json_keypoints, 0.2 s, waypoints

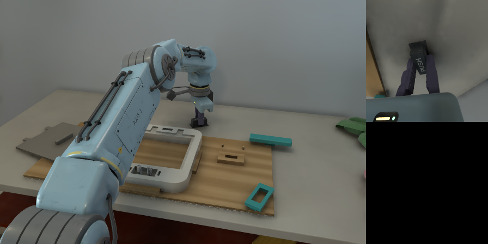R 760 -76 22, -1 0 -100, 88 47 -1, 19. Base. Camera -188 -216 507, 87 18 -46, 20 -98 1
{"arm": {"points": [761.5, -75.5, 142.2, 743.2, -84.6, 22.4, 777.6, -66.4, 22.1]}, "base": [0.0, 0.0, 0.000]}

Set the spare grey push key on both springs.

{"arm": {"points": [761.5, -75.5, 154.2, 751.5, -80.2, 34.3, 769.3, -70.8, 34.2]}, "base": [0.0, 0.2, 0.000]}
